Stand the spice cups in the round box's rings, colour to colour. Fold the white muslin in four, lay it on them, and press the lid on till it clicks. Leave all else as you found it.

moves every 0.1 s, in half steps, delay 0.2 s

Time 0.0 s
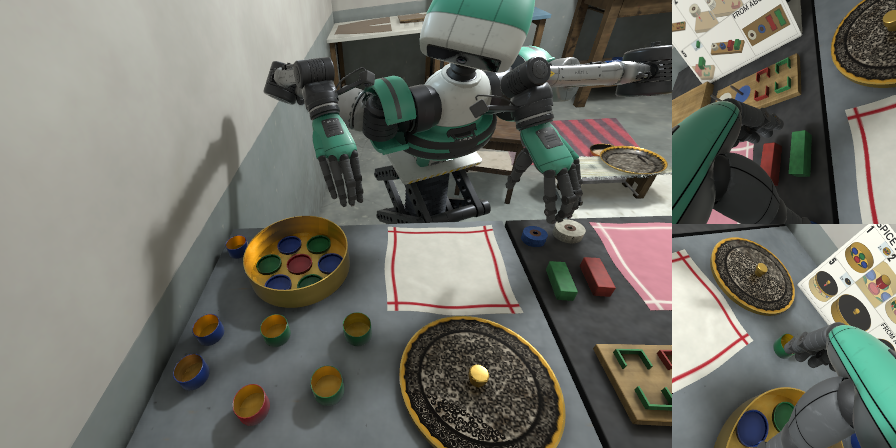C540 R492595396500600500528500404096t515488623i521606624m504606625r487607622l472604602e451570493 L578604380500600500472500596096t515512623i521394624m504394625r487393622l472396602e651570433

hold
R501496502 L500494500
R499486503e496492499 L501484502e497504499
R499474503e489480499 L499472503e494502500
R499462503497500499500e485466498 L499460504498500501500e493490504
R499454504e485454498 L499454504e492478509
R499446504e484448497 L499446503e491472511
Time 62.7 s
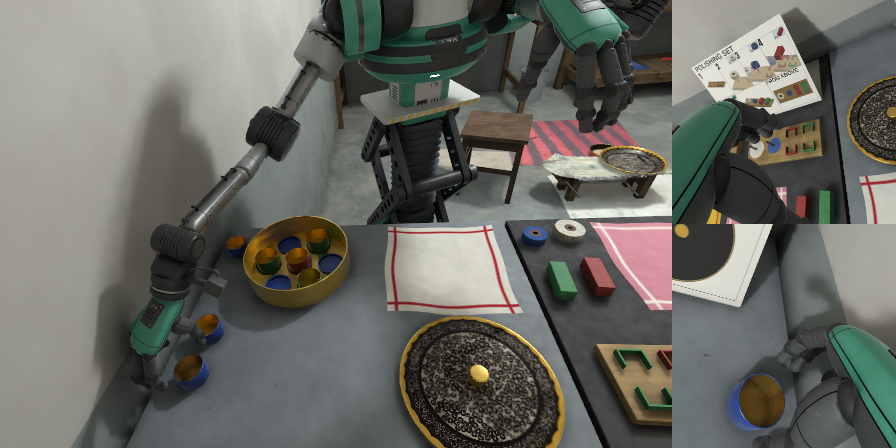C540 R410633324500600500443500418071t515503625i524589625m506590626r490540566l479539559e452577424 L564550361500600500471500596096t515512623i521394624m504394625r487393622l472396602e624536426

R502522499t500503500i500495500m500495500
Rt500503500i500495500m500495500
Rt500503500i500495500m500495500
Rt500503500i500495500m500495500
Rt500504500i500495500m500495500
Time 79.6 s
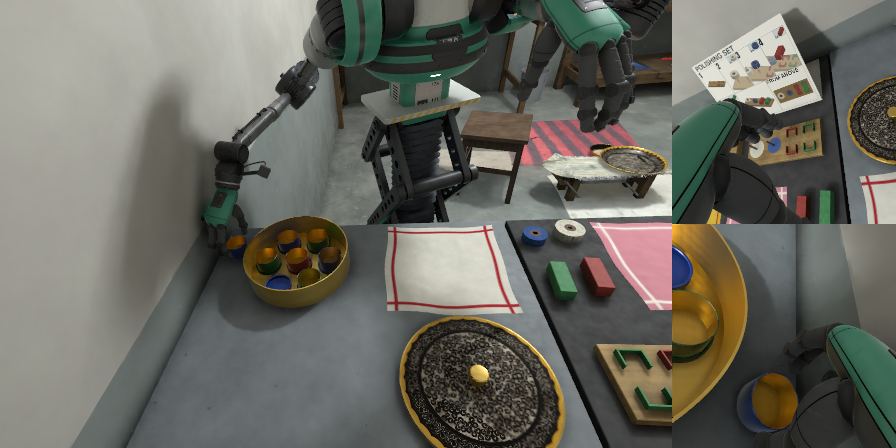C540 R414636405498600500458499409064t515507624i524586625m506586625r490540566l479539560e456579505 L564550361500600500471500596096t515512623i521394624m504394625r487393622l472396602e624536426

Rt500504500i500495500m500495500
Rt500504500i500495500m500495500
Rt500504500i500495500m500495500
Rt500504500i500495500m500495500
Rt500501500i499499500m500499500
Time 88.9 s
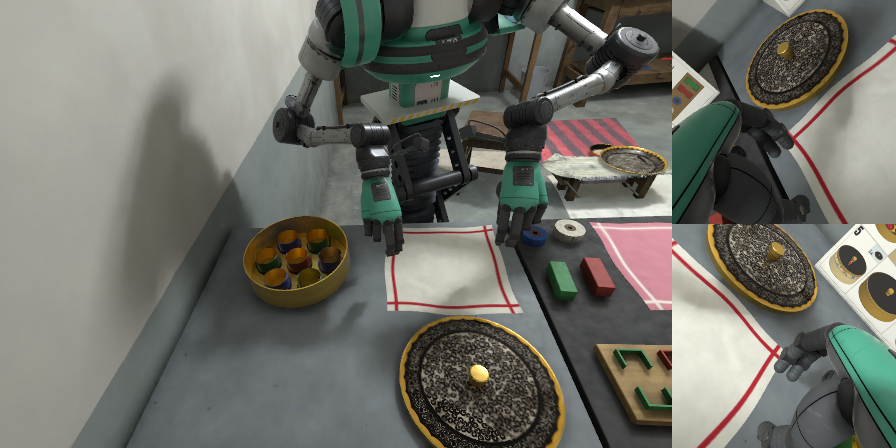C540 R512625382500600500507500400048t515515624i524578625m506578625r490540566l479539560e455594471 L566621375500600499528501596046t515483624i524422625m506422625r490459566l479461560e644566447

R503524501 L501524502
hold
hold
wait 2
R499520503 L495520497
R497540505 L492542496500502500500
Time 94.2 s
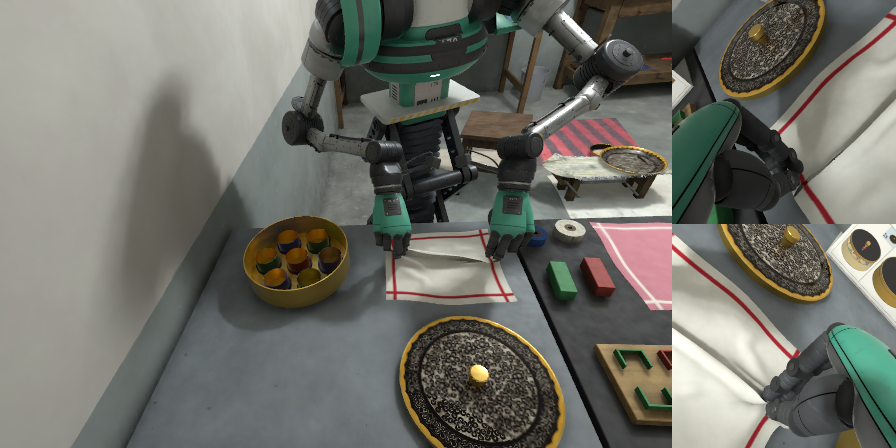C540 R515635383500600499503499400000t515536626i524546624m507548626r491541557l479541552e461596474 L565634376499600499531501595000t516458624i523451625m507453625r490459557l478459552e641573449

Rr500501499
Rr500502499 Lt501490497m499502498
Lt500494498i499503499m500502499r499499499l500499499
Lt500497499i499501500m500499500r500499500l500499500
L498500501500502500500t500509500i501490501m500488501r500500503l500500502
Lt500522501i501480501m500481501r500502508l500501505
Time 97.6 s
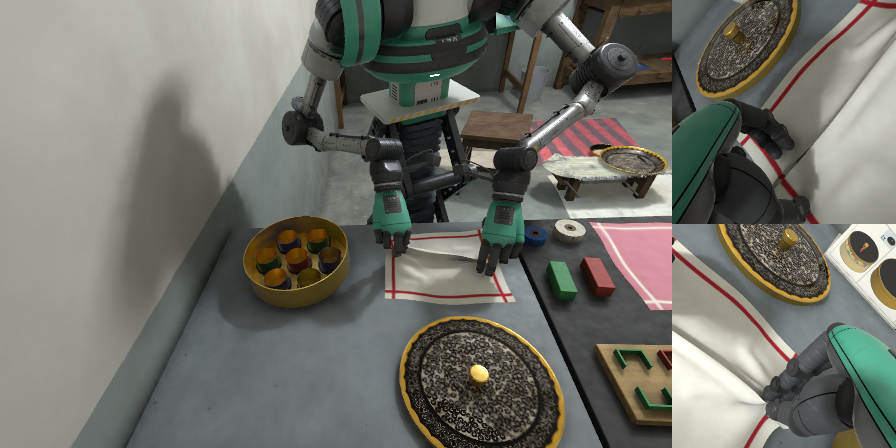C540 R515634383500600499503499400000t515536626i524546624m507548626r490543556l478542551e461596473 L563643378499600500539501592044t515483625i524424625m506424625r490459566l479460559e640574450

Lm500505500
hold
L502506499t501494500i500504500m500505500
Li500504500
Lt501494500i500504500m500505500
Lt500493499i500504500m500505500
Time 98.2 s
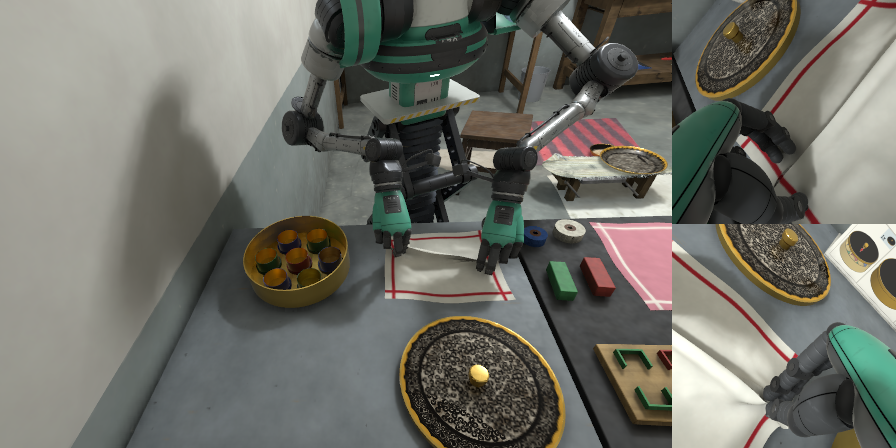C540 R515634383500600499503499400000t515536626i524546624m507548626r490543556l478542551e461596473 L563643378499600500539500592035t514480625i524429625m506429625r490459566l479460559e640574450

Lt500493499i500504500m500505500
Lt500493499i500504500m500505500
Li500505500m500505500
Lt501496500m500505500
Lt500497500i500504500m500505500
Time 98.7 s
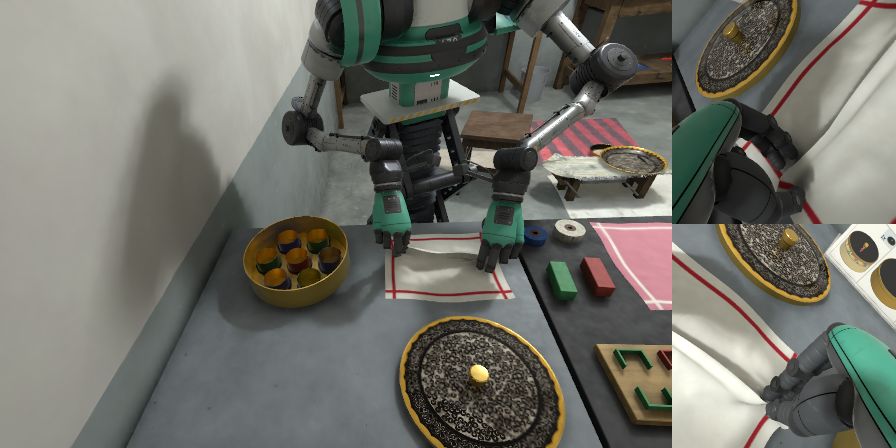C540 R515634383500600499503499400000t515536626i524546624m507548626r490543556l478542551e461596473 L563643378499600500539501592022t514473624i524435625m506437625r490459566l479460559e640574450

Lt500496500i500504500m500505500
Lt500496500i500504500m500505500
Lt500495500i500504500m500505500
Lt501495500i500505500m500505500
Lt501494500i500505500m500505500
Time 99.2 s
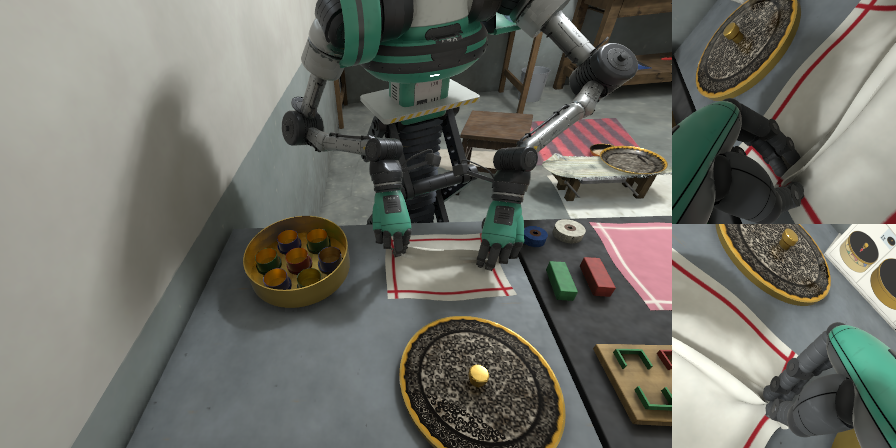C540 R515634383500600499503499400000t515536626i524546624m507548626r490543556l478542551e461596473 L563643378499600499539501592011t514470624i524442625m506445625r490459566l479460559e640574450

Lt501493500i500505500m500505500
Lt500493500i500505500m500504500
Lt500492499i500505499
Lt500491499i500505499
Li499501500
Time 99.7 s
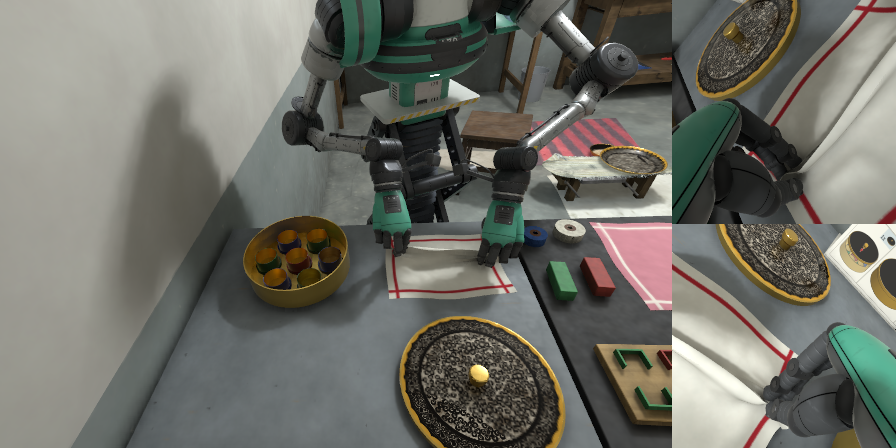C540 R515634383500600499503499400000t515536626i524546624m507548626r490543556l478542551e461596473 L563643378499600500539501592001t515466625i524449626m506452626r490459566l479460559e640574450

Lt501489497i499503499m499504498r500500499
L502508499t502484495i498506498m499507497r500500497l500500498
Lt502482494i498507497m499508496
Lr500500497l501500497
Lr500500497
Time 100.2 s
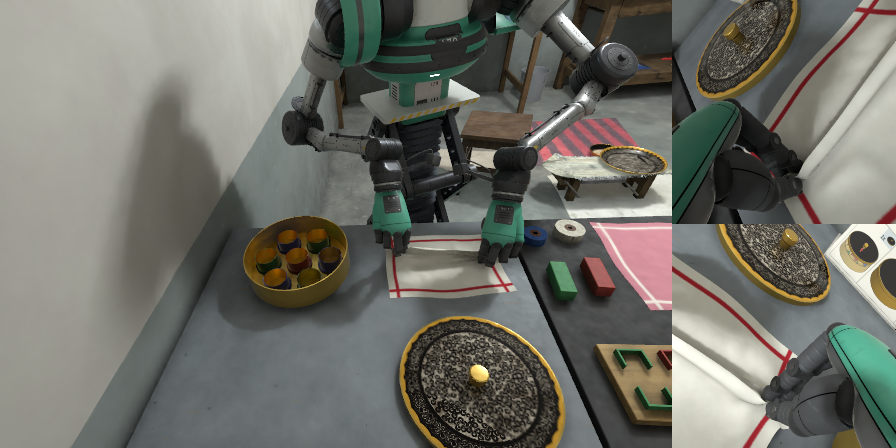C540 R515634383500600499503499400000t515536626i524546624m507548626r490543556l478542551e461596473 L563643378499600500539501592000t514465626i524452625m506452626r490459565l479460559e640574450

Ll501499498
Lt502482494r500500497l500500498
Ll500500498
Lr500499497l500500498
Ll500499498
L502506499r500499498l500499498
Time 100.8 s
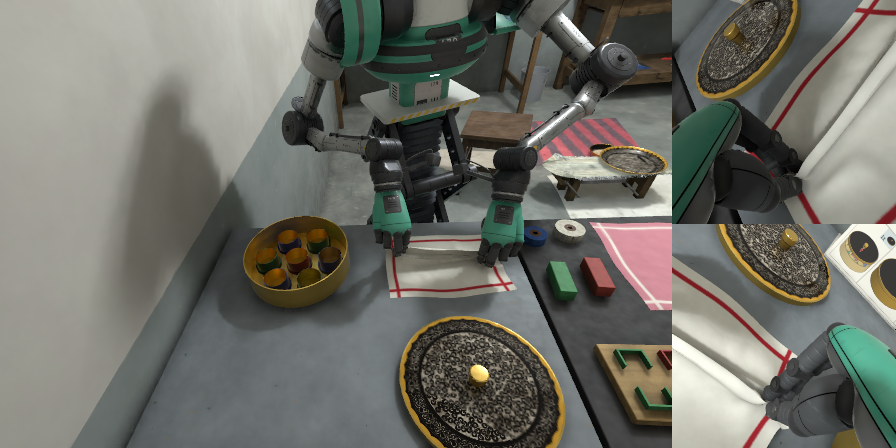C540 R515634383500600499503499400000t515536626i524546624m507548626r490543556l478542551e461596473 L563643378499600499539501592000t514465626i524452625m506452626r490460559l479460554e640574450

Lr499499498l500499498
hold
Lr500499499l500499499
Lr500499499
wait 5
L502502499
L502498499
L502484499
L502468499
L500456500
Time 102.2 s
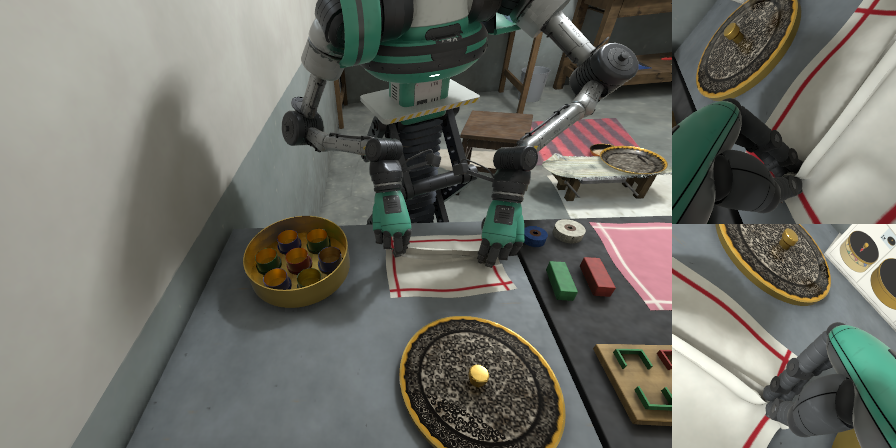C540 R515634383500600499503499400000t515536626i524546624m507548626r490543556l478542551e461596473 L563642378499600500539500592000t514464626i524452625m506452626r490457556l478458551e640574450

L500458500
L501474502
L500490500
L500498500
hold
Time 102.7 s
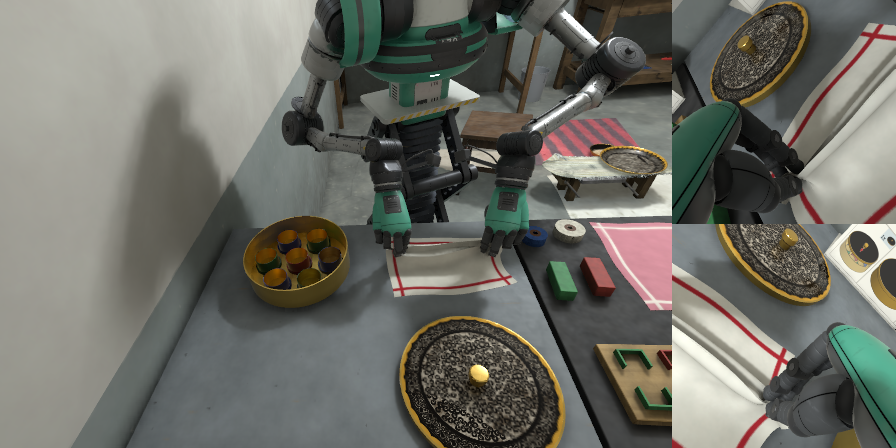C540 R515634383500600499503499400000t515536626i524546624m507548626r490543556l478542551e461596473 L563634378499600500539501592000t514464626i524452625m506452626r490457556l478458551e642572449

hold
R498480482 L497480482
R494460462 L494460462
R493444445 L491442444
R492440440 L490440442e479466460
R491436438 L490436440e477462459
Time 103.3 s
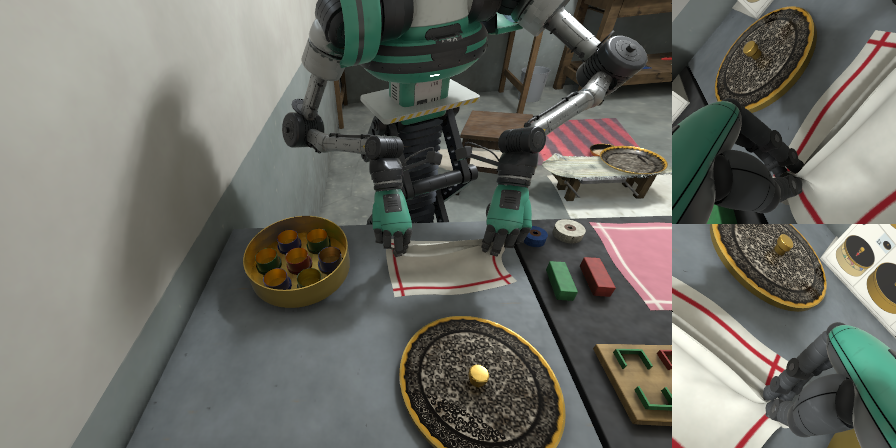C540 R515630380500600499503499400000t515536626i524546624m507548626r490543556l478542551e461597470 L562630374499600499539501592000t514464626i524452625m506452626r490457556l478458551e641570447

R491436438 L490436440
R492436440 L490436440
R492436442 L490436440
R492442448 L490444447
R495454458 L493452456
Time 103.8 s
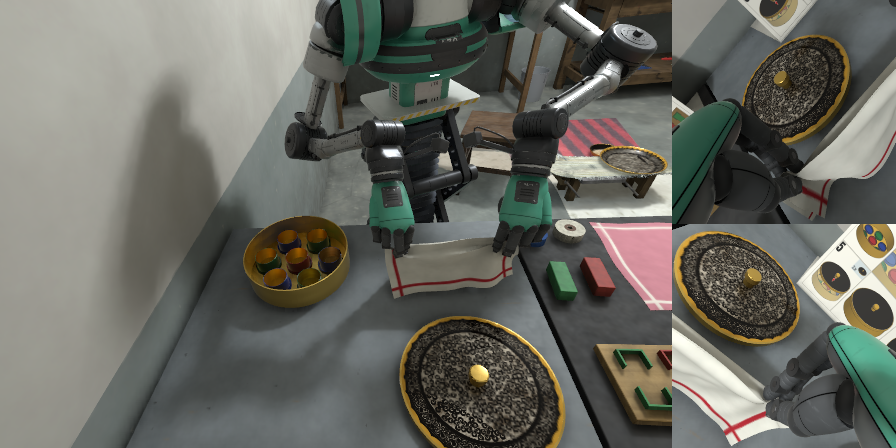C540 R513615364500600500503500400000t515536626i524546624m507548626r490543556l478542551e464598452 L560615359499600500539500592000t514464626i524452625m506452626r490457556l478458551e635562437

R497474476 L497472476
R499488490
R500498500
hold
hold
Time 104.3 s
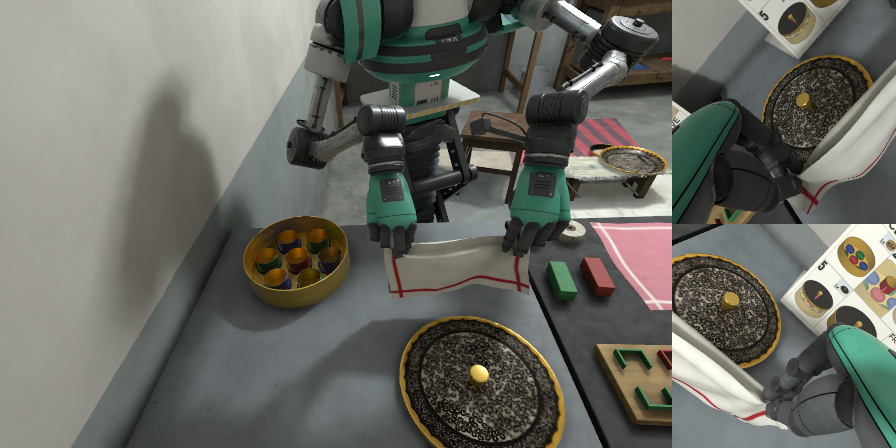C540 R512606356500600500503500400000t515536626i524546624m507548626r490543556l478542551e467596442 L558605350499600500539500592000t514464626i524452625m506452626r490457556l478458551e630557433

hold
hold
hold
hold
hold
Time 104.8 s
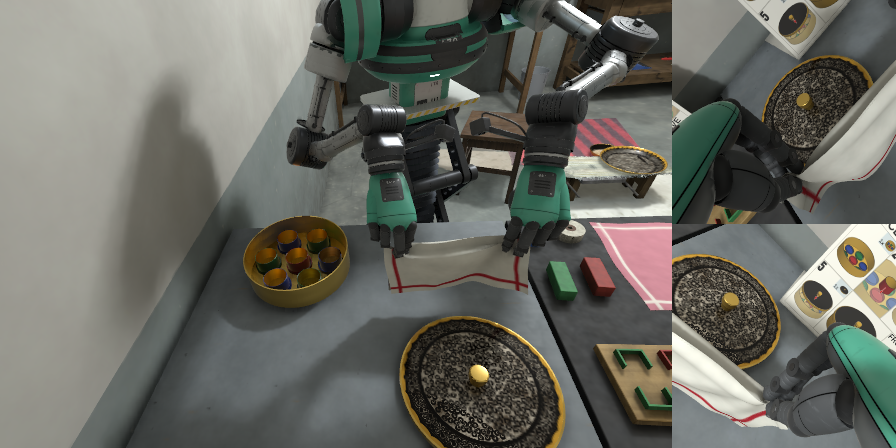C540 R512606356500600499503499400000t515536626i524546624m507548626r490543556l478542551e467596442 L558605351499600500539501592000t514464626i524452625m506452626r490457556l478458551e630557433

hold
hold
hold
hold
hold
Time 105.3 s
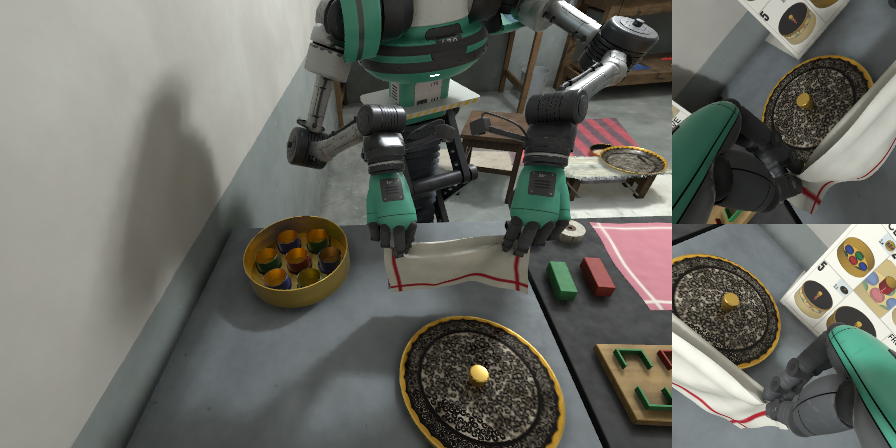C540 R512606356500600499503499400000t515536626i524546624m507548626r490543556l478542551e467596442 L558605351499600500539501592000t514464626i524452625m506452626r490457556l478458551e630557433

hold
hold
hold
hold
R499520504 L499520504
R500542508 L500542508
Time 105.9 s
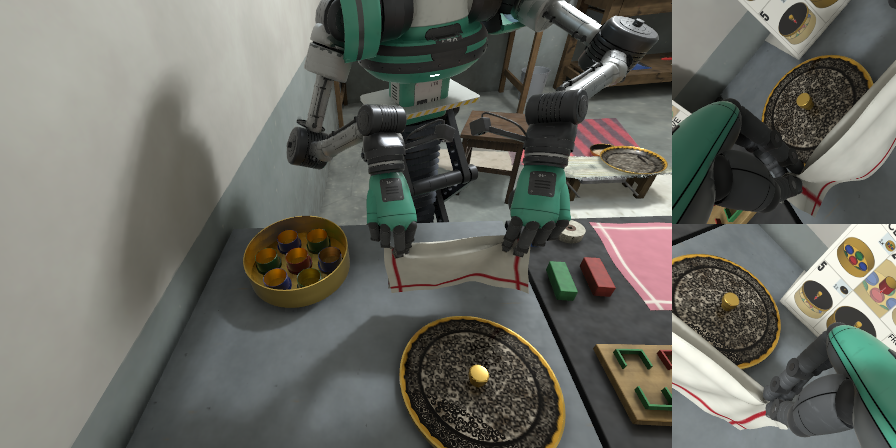C540 R512606356500600499503499400000t515536626i524546624m507548626r490543556l478542551e467596442 L558605351499600500539501592000t514464626i524452625m506452626r490457556l478458551e630557433

R504554520 L502554520
R506548532 L505548530
R507540544 L507540544e525516519
R507534550 L507532550
R508530552 L508530554
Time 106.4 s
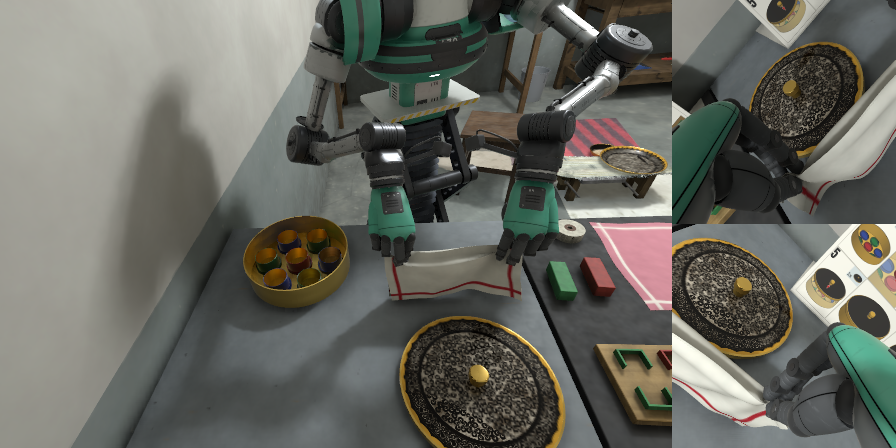C540 R512616360500600500503500400000t515536626i524546624m507548626r490543556l478542551e466598448 L559616355500600500539500592000t514464626i524452625m506452626r490457556l478458551e631561435

R508532552 L508532554
R507536550e485496547 L507534550
R507538550 L507538548
R507538548 L506540546
R508538546 L508540546
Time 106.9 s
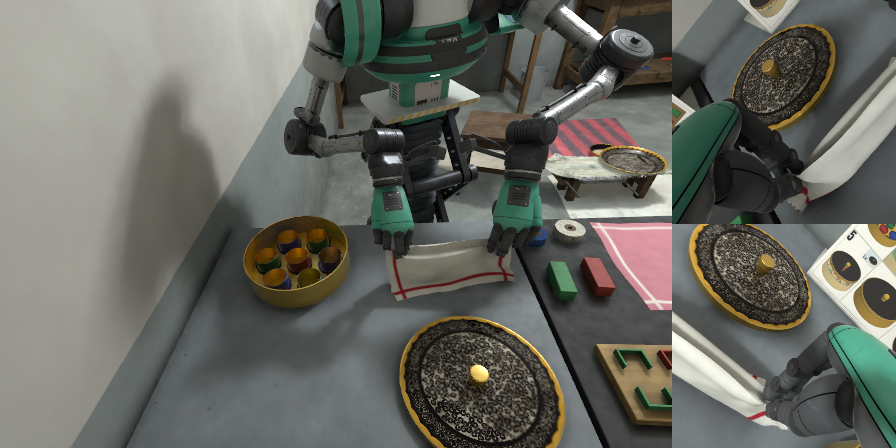C540 R514624373500600499503499400000t515536626i524546624m507548626r490543556l478542551e463598461 L561624368499600499539501592000t514464626i524452625m506452626r490457556l478458551e638566442

R508540546 L507540548
R507540548 L509540548
R507540548 L506538546
R509540548 L506538546e514512525
R507536544 L505536542
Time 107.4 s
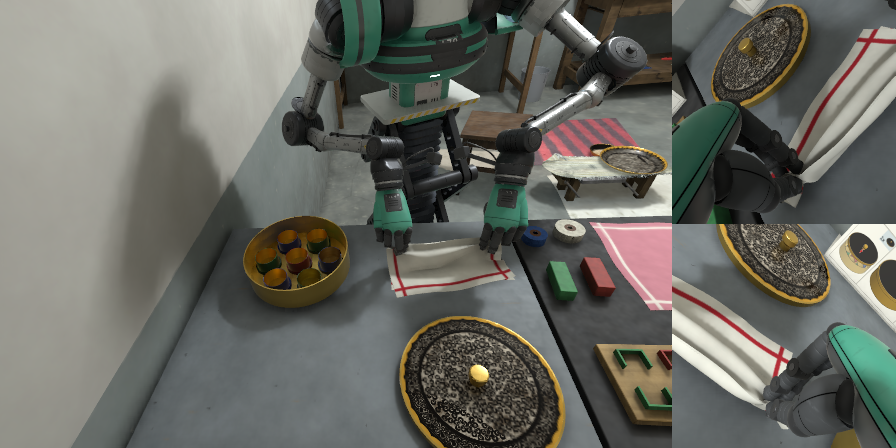C540 R516634385500600499503499400000t515536626i524546624m507548626r490543556l478542551e461596473 L563634380499600499539501592000t514464626i524452625m506452626r490457556l478458551e642571449

R505530536 L506530538
R503520522 L503520524
hold
hold
R500500500
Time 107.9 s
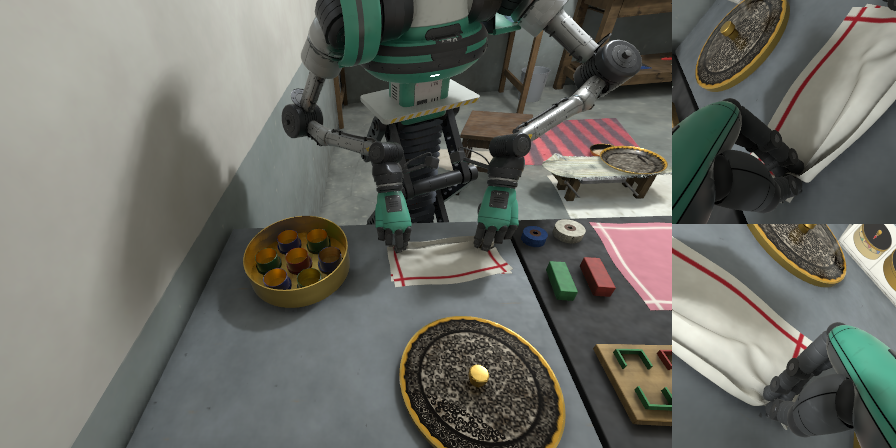C540 R517642393500600499503499400000t515536626i524546624m507548626r490543556l478542551e460594482 L564641388499600499539501592000t514464626i524452625m506452626r490457556l478458551e645574455

hold
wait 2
Rt501513495i499499499m499497497r500499501l500500501 Lt502485495i499503499m500505497r500500501l500500501
Rt501498499i502513503m500512501r500498503l500500503 Lt501497498i500491502m500492499r500501504
Rt500482499i503531503m500529501r500499505l501498506 Lt501511499i501481502m500478501r500502509l501501504
Rt501475500i501532502m500532500r500498506l501498507 Lt500517499i501477500m499475500r500501506l501502505
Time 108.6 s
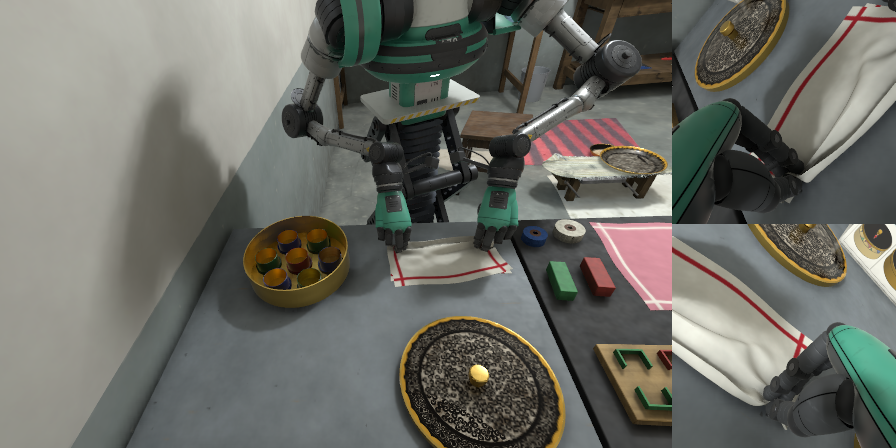C540 R517642393500600500503500400000t515536625i524546624m507548626r490543556l478542551e460594483 L564641388499600500539501592000t514464626i524452625m506451626r490457556l478458551e645575455

Rt500478500i499521499r500499504 Lt500518500i500481499m500482499
Ri498512497r500500502l500499503 Lt500509500i499489499r500500502
Rr500500502 Li499496500r500500502l500500502
Ri499504499r500500502
Rr500500502 Lr500501501l500500502
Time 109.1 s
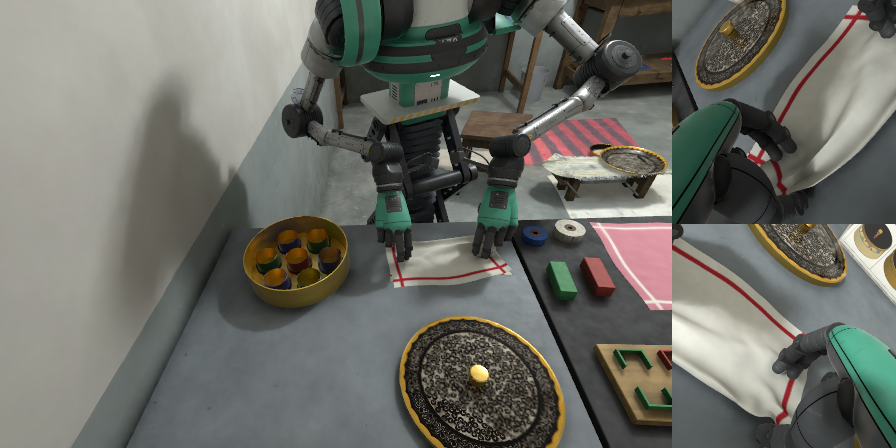C540 R517642393500600500503500400052t515512625i525578626m507581626r490541563l479539559e460594483 L564641388499600500539501592038t515480624i524427625m506426625r490459563l478460556e645575455

Rr500500502 Lr500501501
hold
Ll500501501
R501498504 L501500504
R501498510 L503498510l501501501
R502498514 L502498514
R503498516 L503498516
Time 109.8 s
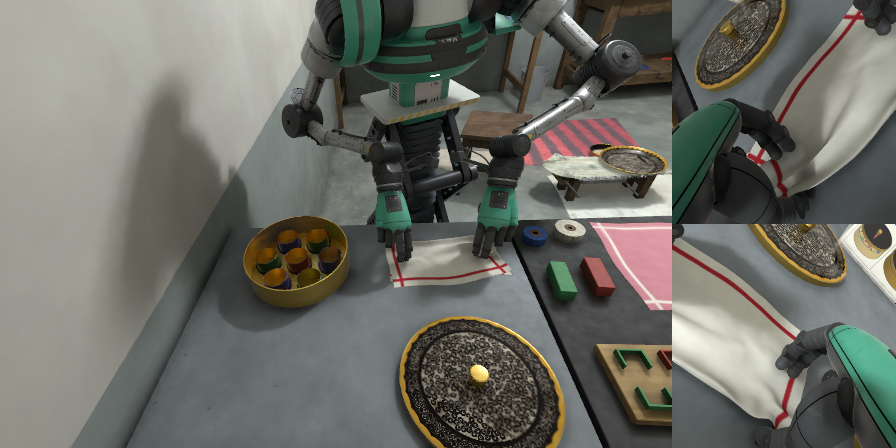C540 R517642394500600500503500400056t515511625i524582625m507582625r490541566l478539559e460594483 L564641389499600500539501592040t515481625i524426626m507426625r490460566l478461559e645575455

R503498518 L503498518
R504498520 L503496518
R504492520 L502492520
R503484522 L503486522
R503468516500496500500 L503468518
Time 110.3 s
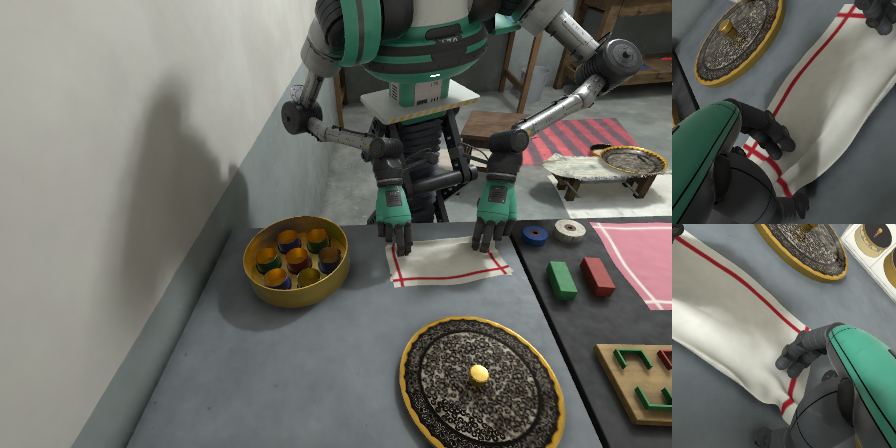C540 R518641398500600500503500400056t515511625i524582625m507582625r490541566l478539559e460593486 L564641393499600499539501592040t515481625i524426626m507426625r490460566l479461560e647575458

R504444501500490500500 L502438508
R508444485500482500500 L510414491500502500500e521462485
R514466479502472499500 L528410475e527448485
R520490477502464499500 L550420459502506499500e534444494
R519496475500460500500 L572436448502508499500e535446506
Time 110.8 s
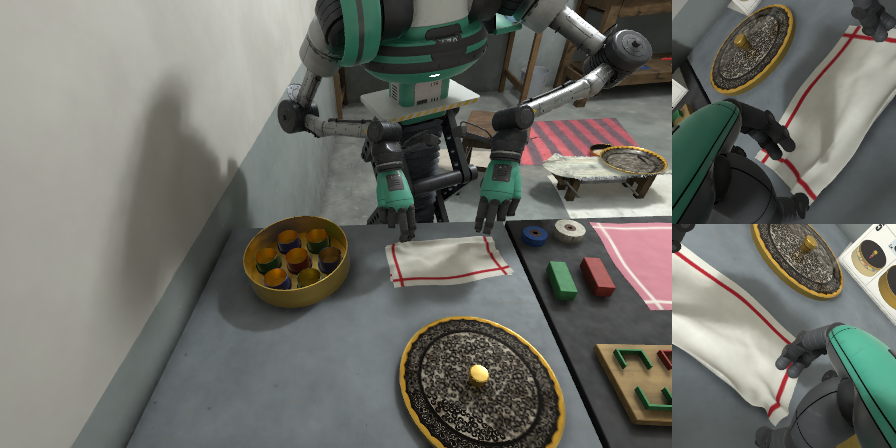C540 R519631399500600499512499401056t515511625i524582625m507582625r490541566l478539559e457591485 L566627395499600499539501592040t515481625i524426626m507425625r490460566l479461560e651571458

R520498477500460500500 L583448443502508499500e535448510
R521496479500460500500 L588452441500508500500
R523496478500460500500 L578458446500508500500
R522496476500460500500 L564466455500506500500
R520496477502460499500 L541478470500504500500
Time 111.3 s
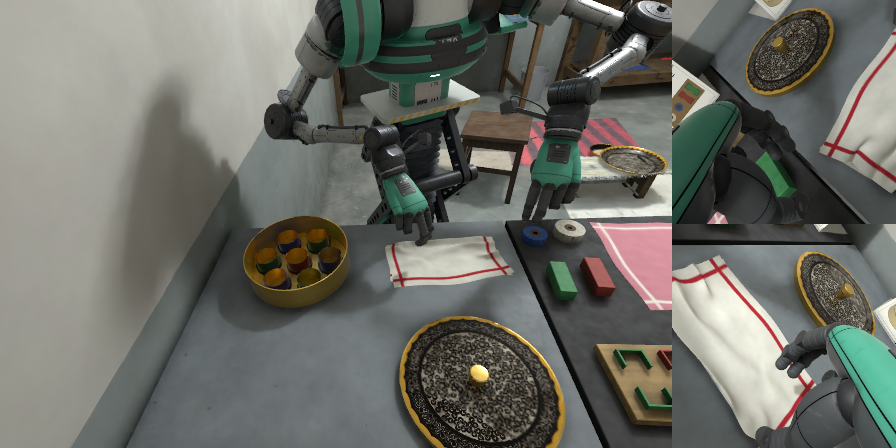C540 R525630393500600500545500411056t515511625i524582625m507582625r490541566l478539559e450590472 L585612382500600500545500589040t515481625i524426626m507425625r490460566l479461560e659557459

R520496477501462497500
R520498477499462498500 L503496497
R521496479499460498500
R521496479500460500500
R520496477502460499500
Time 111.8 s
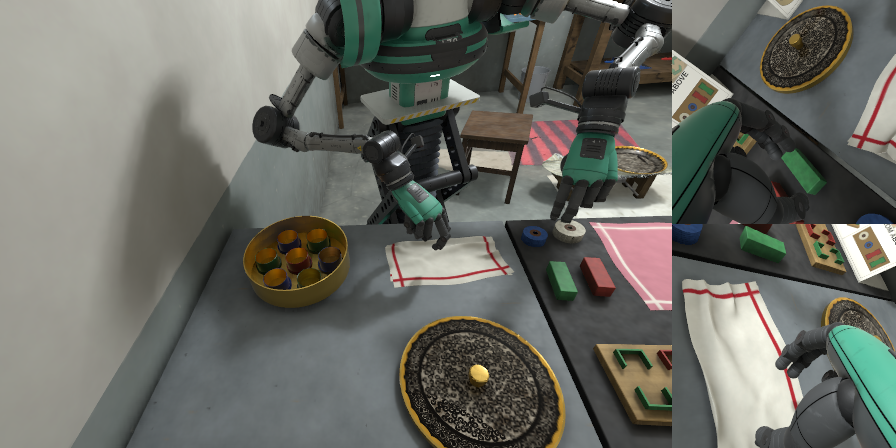C540 R530629388500600499572500431056t515511625i524582625m507582625r490541566l478539559e446587457 L592608377500600500547500588040t515481625i524426626m507425625r490460566l479461560e661554460

R522498476502462499500
R522496476500462500500
R523496478499460498500 L501500502
R521496479499460498500
R517500482501466497500
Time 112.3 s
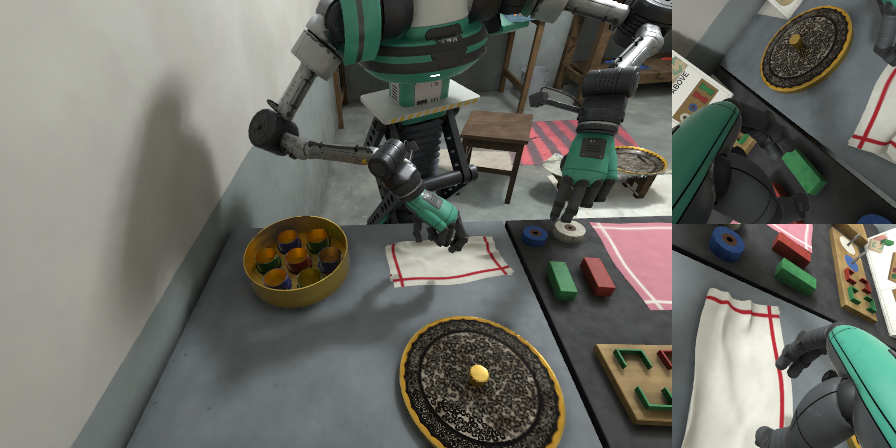C540 R536629382499600500591500460056t515511625i524582625m507582625r490541566l478539559e447584443 L592608377500600500547500588040t515481625i524426626m507425625r490460566l479461560e661554460

R514508485500474500500
R510510491500484500500
R505506496
hold
hold
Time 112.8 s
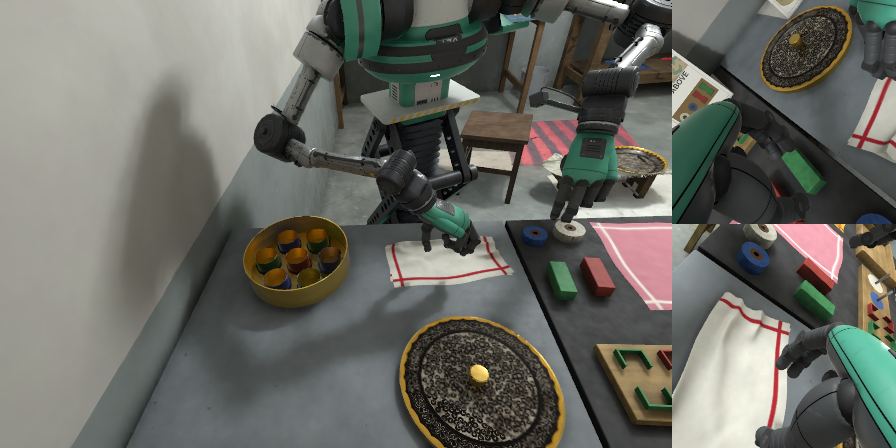C540 R540630378500600500598500482056t515511625i524582625m507582625r490541566l478539559e452584434 L592608377500600500547500588040t515481625i524426626m507425625r490460566l479461560e662554460

hold
R503520510500492500500
R507542521500484500500
R508554527500480500500
R507552523500482500500
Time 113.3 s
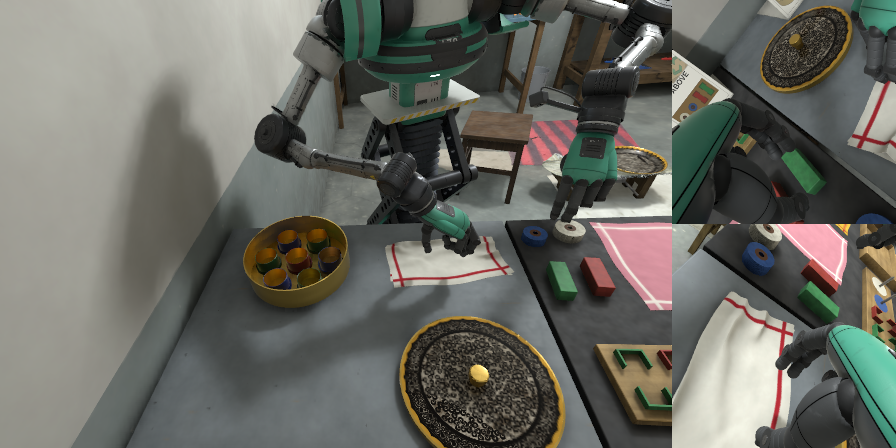C540 R540633380500600500599500486056t515511625i524582625m507582625r490541566l478539559e452585434 L592608377500600500547500588040t515481625i524426626m507425625r490460566l479461560e662554460

R503544516
R502532508500496500500
R499516503
hold
Rm500502500
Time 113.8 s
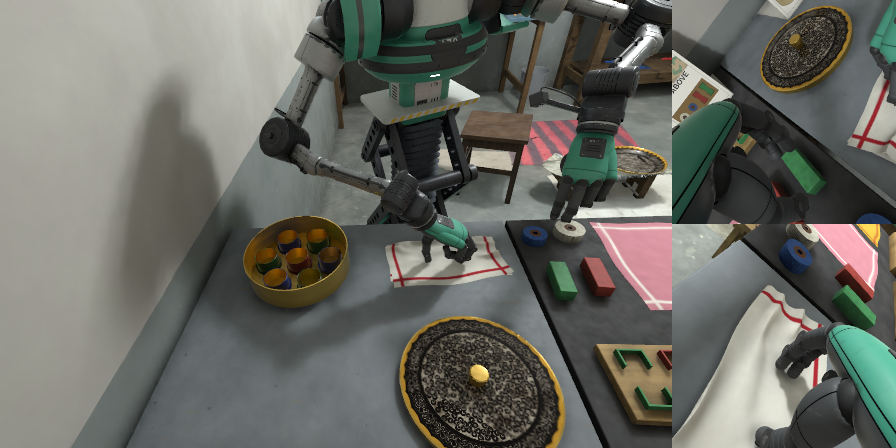C540 R542643383501600500600499496056t515510625i524581625m507581625r490541566l478539559e454587436 L592608377500600500547500588040t515481625i524426626m507425625r490460566l479461560e662554460

Ri500501500
Rt500501500
Rt500505500i500495501m500496501
hold
Ri500495500m500495500
Rt500504500i500495500m500495500
Rt500504500i500495500m500495500
R497506499i500495500m500495500
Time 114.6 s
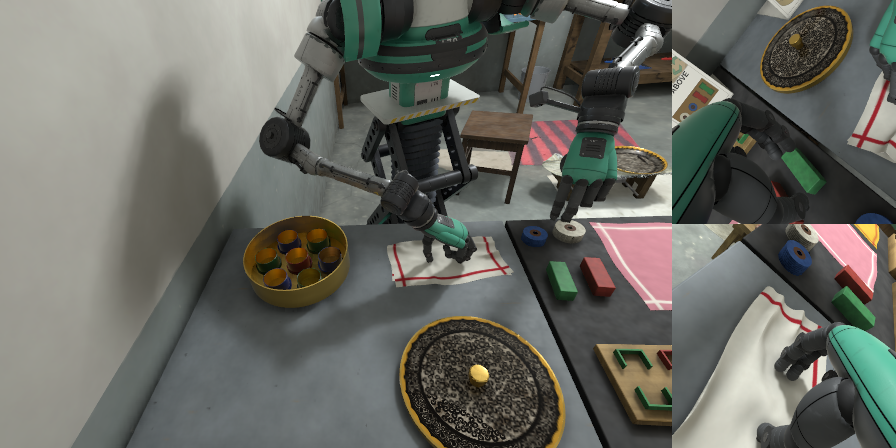C540 R542643383501600499600499496050t515514625i523579626m507578625r490541566l478539559e454587436 L592608377500600500547500588040t515481625i524426626m507425625r490460566l479461560e662554460

Rt500505500i500494500m500495500
Rt500505500i500494500m500495500
Rt500505500i500494500m500495500
Rt500505500i500493500m500495500
Rt500505500i500493500m500495500
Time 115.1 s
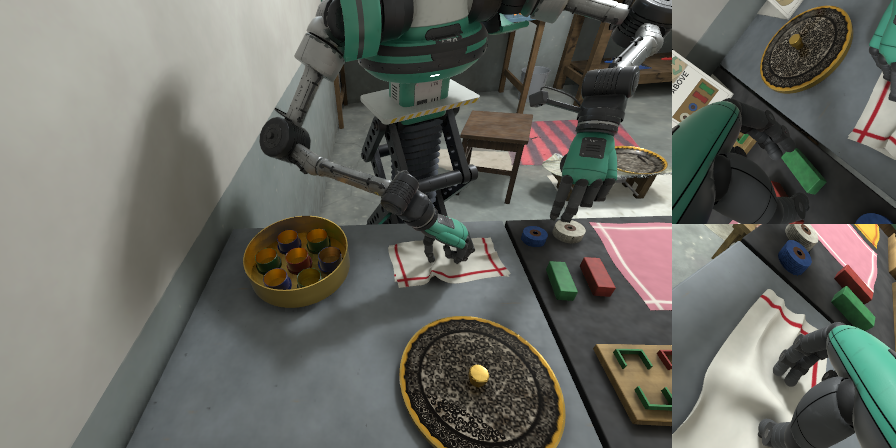C540 R542642383501600500600499496040t515518625i524574626m507571625r490541566l478539559e455587436 L592608377500600500547500588040t515481625i524426626m507425625r490460566l479461560e662554460

Rt500506500i500493500m500495500
Rt500506500i500493500m500495500
R496508501t500506500i500493500m500495500
Rt500507500i500493500m500495500
Rt500506499i500492499m500494499
